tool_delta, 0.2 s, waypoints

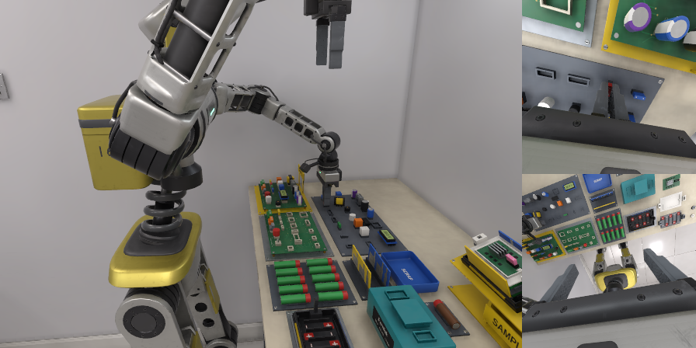R 124 26 660, 0 100 0, 3 0 -100, 110. L 211 502 1051, 0 100 0, -8 0 100, 5. Base. Camera 523, -1 35 94, 100 3 0

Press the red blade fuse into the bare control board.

L507496469500500501495 B499500500
